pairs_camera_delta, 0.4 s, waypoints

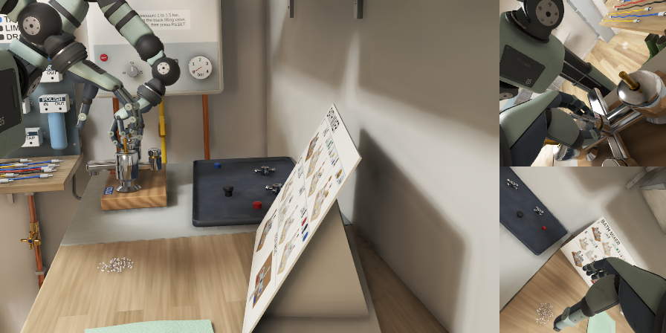R -254 -77 1016, 2 97 26, 100 -2 -1, 81, tips 13 -10 103, 18 89 104, 3 90 105, -11 90 102. L -304 -60 1418, -1 98 20, 93 -7 37, 32, tips 14 -17 105, 20 -63 106, 5 -62 105, -8 -34 53. Base. Camera 433, -2 -97 -26

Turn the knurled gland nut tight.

R: position x=+0 y=-1 z=+3 rotation rx=-0.1 ry=+0.0 rz=+0.0 | L: position x=-1 y=+0 z=+2 rotation rx=+0.5 ry=-49.8 rz=-10.2 grip=+1 thumb thumb_x=+0 thumb_y=+0 thumb_z=-1 index index_x=+0 index_y=-1 index_z=+0 middle middle_x=+0 middle_y=+0 middle_z=+0 ring ring_x=+0 ring_y=+0 ring_z=+0 | base forward=+0 left=+0 turn_left=+0.0
